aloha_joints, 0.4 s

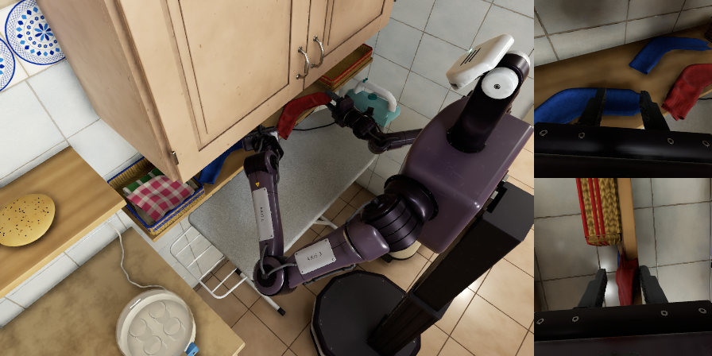R joints 5 40 -45 105 56 -27 116, 580 -281 1138, 96 -27 -10, -10 3 -99, 43. L joints 35 43 -36 110 -40 -35 -109, 618 94 1229, 75 -43 -50, -50 -87 0, 44. Torso joints 943. Base. Camera -4 674 2140, 41 -42 -81, -73 -68 -2
[0.615, 0.752, -0.629, 1.925, -0.696, -0.609, -1.900, 0.40, 0.079, 0.699, -0.791, 1.837, 0.985, -0.473, 2.024, 0.39, 0.943, 0.000, 0.000, 0.000]

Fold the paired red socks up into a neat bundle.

[0.614, 0.752, -0.629, 1.924, -0.694, -0.608, -1.902, 0.40, 0.095, 0.723, -0.800, 1.873, 0.995, -0.509, 2.013, 0.29, 0.944, 0.000, 0.000, 0.000]
